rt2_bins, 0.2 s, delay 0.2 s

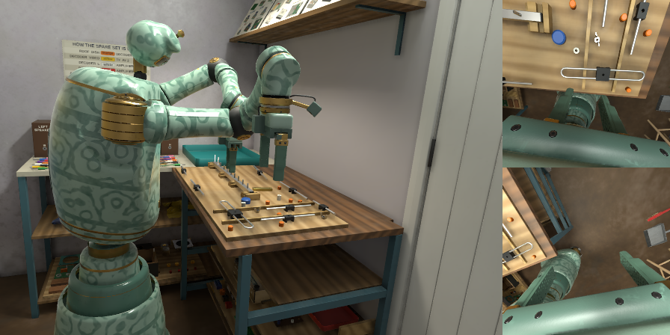R 412 -390 271, 0 0 -100, 0 -100 0, 110. L 389 9 177, -1 0 -100, 3 -100 0, 44. Base. Camera 207 -1095 440, 22 95 -23, 98 -21 6

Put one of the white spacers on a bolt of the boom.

0 128 128 128 128 128 128 0 149 139 103 128 128 131 185 128 128 128
